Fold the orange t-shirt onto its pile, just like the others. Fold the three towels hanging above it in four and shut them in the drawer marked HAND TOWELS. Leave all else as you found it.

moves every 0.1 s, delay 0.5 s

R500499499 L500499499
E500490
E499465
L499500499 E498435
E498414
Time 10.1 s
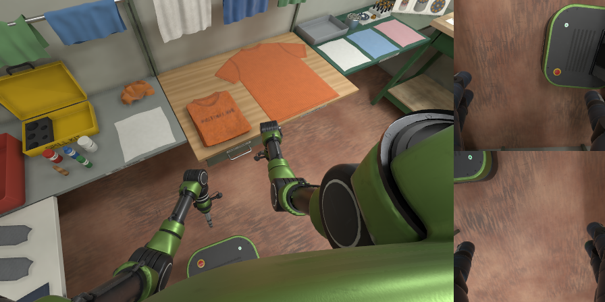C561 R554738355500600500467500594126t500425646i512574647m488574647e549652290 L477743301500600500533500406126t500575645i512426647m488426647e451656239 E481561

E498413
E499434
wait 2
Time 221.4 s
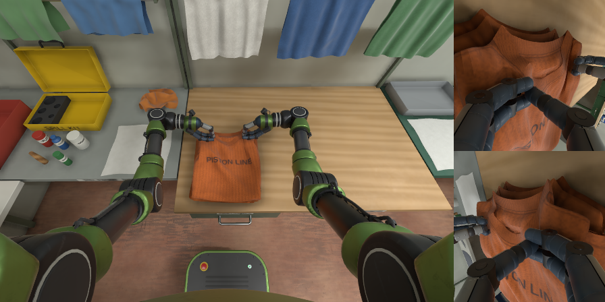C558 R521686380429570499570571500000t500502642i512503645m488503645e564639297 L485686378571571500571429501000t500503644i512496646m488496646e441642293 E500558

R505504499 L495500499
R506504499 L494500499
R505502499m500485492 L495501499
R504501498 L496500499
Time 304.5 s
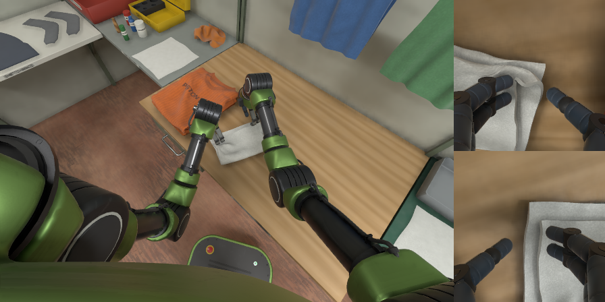C561 R528677387516599494551487415039t500472645i512527646m488528647e545630291 L490682366520598501453509588039t500529646i512473647m488472647e459656274 E515560

R501492499 L500490499
L500494499
hold
hold
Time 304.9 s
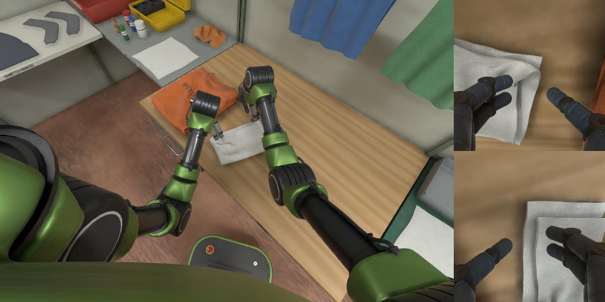C561 R528670387516599494551487415039t500472645i512527646m488528647e545629292 L489673367520598501453509588040t500529646i512472647m488472647e460655277 E515560

R500499499
hold
hold
hold
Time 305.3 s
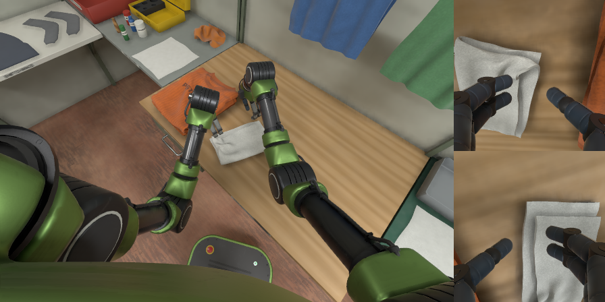C561 R528667387516598494551487415039t500472645i512527646m488528647e544629292 L488669367520598501453509588040t500529646i512472647m488472647e461654279 E515560

L500499498
R501499498499500500500 L499499498
R503497495501500501500 L496496495501499498500
R506495492503500502500 L492494493502497496500m500501500
R510493487505499503500 L487491489503495493500
R512491484506498503500 L483489487504494491500
R515490480507497503500 L477489485505492489500
R517489477508497504500 L473489484505490488500t500499500i500501500
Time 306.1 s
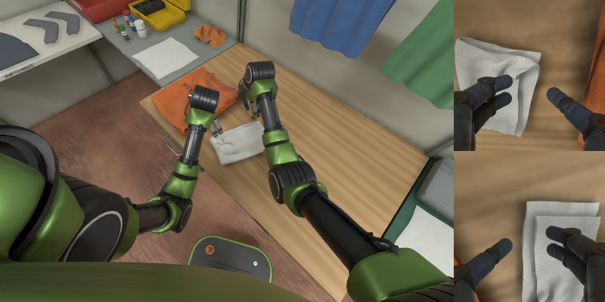C561 R528667387516598494551486415039t500472645i512527646m488528647e544628292 L488669367520598501453509588040t500529646i512472647m488472647e461654279 E515560

R520487473508496504500 L468491482504487487500
R521487471507496504500 L466493481503486486500
R522487471506496503500 L464496482502485486500
R521488471506496503500 L464500484501484487500
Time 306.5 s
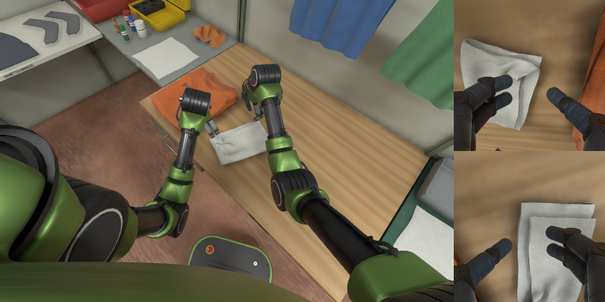C561 R530664383513599499552492415039t500472645i512527646m488528647e547633287 L484666364527596505450510586039t500529646i512472647m488473647e458656275 E515560

R520489472505496503500 L464504485499484487500
R519491474505496502500 L464509486498484488500
R518492476504497502500 L463512488497483488500
R517492476504497501500 L463514489496483489500
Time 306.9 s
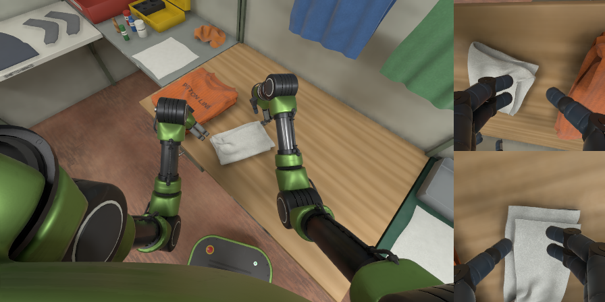C561 R537660375508599509556503417039t500472645i512527646m488528647e552642278 L474663359541590515440514578038t500528646i512473647m488473647e453658265 E515560

R516492477503497501500 L464516490496483489500
R516493477503497501500 L466518492496483489500t500499500m500501500
R516494477503498501500 L467520493496483488500
R516494477503498501500 L468520495496484488500
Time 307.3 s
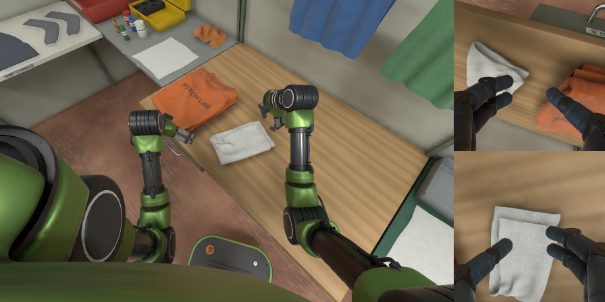C561 R544656366504598517560511420039t500472645i512527646m488528647e556648268 L461664354551582524429525565038t500528646i512473647m488473647e452658255 E515560

R516494476503498500500 L470521496496485487500
R517494476503498500500 L472522499496485486500
R518494474503498500500 L475522501496486486500
R518495473503498500500 L478522504496486485500i500501500
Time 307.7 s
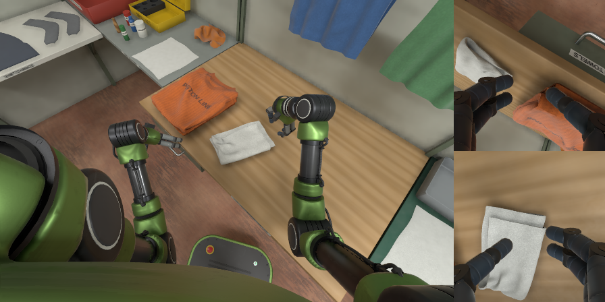C561 R549654359502598521562515423039t500472645i512527646m488528647e559651261 L450669351556577531422537550038t500528646i512473647m488473647e453658250 E515560

R519494472503498500500 L481523506497487484500
R519494472502498500500 L482524507497487484500
R518495472502498500500 L484524507496488484500
R518495472502499500500 L485524508496488484500
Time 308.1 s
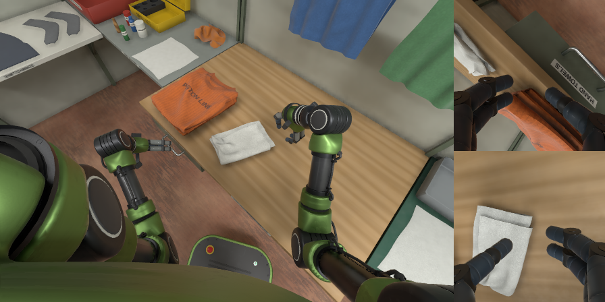C561 R555652350501597526564519426039t500472645i512527646m488528647e561654254 L437677350562568540422554530037t500527646i512473647m488474647e454658250 E515560

R518496472503500499500 L485525508496489483500
R518495472 L486526507496489483500
R518496473502500499500 L487526507495489483500
R517496473502500499500 L488526507495489483500
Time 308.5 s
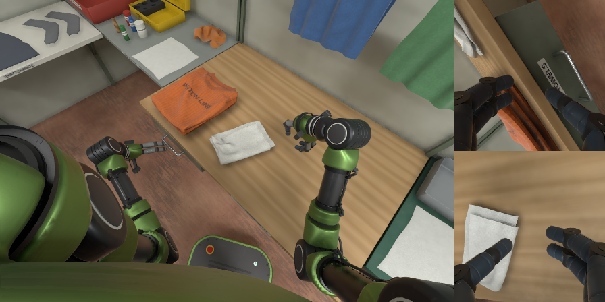C561 R562650341500596530566522428039t500472645i512527646m488528647e562656246 L430686352567556548430570515036t500527646i512474647m488474647e452658253 E515560

R516497475 L489525508495490484500
R515497476502501500500 L490523507495491485500t500499500i500501500m500501500
R513498479 L492520506495492487500
R512498482501501499500 L493517505495493488500
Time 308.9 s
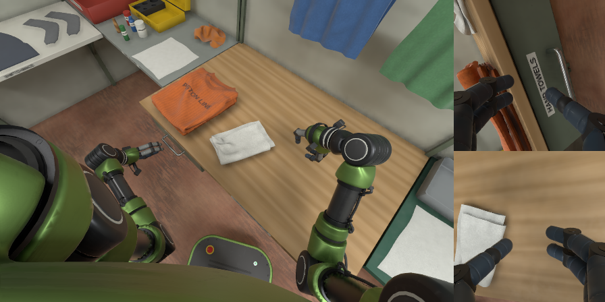C561 R568648331500594533567524430039t500472645i512527646m488528647e562657238 L425694356571544555446584503036t500527646i512474647m488474647e449658258 E515560

R509499486 L495514503496495491500
R507499488500501499500 L496511503497496493500
R505499491 L498508502498497495500
R504499494 L499504501498498497500
